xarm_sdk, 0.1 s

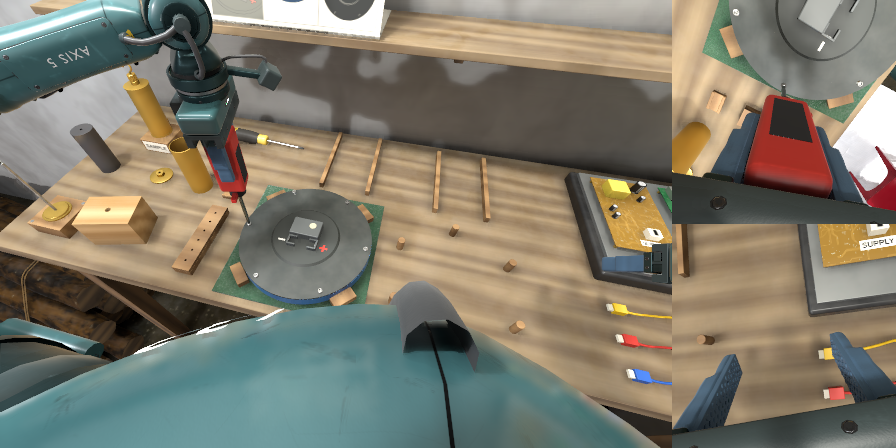R 411 -365 133, 49 5 -87, 9 -100 0, 76. L 415 270 194, -1 2 -100, -97 -25 0, 42. Base. Head 14 53. Camera 100 17 517, 59 15 -80, 24 -97 0
right.set_servo_cartesian([410.9, -364.9, 133.2, -179.9, -29.7, 5.1])
right.set_gripper_position(591)
left.set_servo_cartesian([414.5, 270.4, 194.1, 179.9, 1.0, -75.3])
left.set_gripper_position(323)
base.move(0.0, 0.0, 0.0)
head.move(14.0, 53.0)

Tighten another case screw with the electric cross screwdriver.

right.set_servo_cartesian([411.8, -364.3, 132.9, -180.0, -29.6, 5.1])
left.set_servo_cartesian([415.0, 271.2, 183.2, 179.8, 0.4, -75.3])
left.set_gripper_position(245)
base.move(-0.1, 0.0, 0.0)
